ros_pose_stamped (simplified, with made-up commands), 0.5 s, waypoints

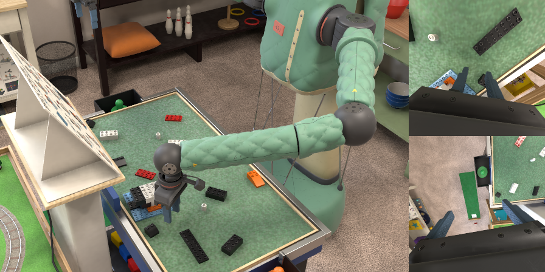R 774 -411 370, 0 0 -100, 0 100 0, 110. L 920 344 84, 0 0 -100, 89 45 0, 38. Base. Camera 1488 1255 1198, -48 -63 -61, -80 60 1
right_pose: {position: {x: 0.7740, y: -0.4106, z: 0.3699}, orientation: {x: 0.000, y: -1.000, z: 0.000, w: 0.001}}
right_gripper: {position: 0.1100}
left_pose: {position: {x: 0.9197, y: 0.3444, z: 0.0841}, orientation: {x: 0.524, y: 0.852, z: 0.000, w: 0.001}}
left_gripper: {position: 0.0383}
base: {forward: 0.0000, left: 0.0000, turn_left: 0.000}

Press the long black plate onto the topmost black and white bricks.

right_pose: {position: {x: 0.7741, y: -0.4099, z: 0.3703}, orientation: {x: 0.000, y: -1.000, z: 0.000, w: 0.001}}
left_pose: {position: {x: 0.9048, y: 0.4249, z: 0.0622}, orientation: {x: 0.721, y: 0.693, z: -0.002, w: 0.000}}
base: {forward: -0.0001, left: 0.0000, turn_left: 0.000}
